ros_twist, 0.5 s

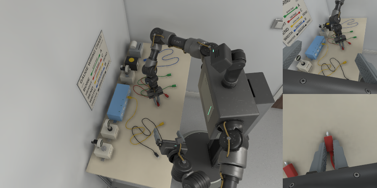R 380 -254 838, -15 41 -90, 94 34 0, 15. L 359 191 1330, 17 -92 -36, -91 0 -43, 110. Base. Camera 415 605 2345, 5 -53 -85, -100 4 -8

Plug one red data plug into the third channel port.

right_twist: {linear: {x: 0.002, y: 0.002, z: 0.109}, angular: {x: -0.17, y: -0.09, z: -0.41}}
right_gripper: {position: 0.000}
left_twist: {linear: {x: 0.000, y: 0.000, z: 0.000}, angular: {x: 0.00, y: 0.00, z: 0.00}}
left_gripper: {position: 0.110}
cmd_vel: {linear: {x: 0.000, y: 0.000}, angular: {z: 0.000}}
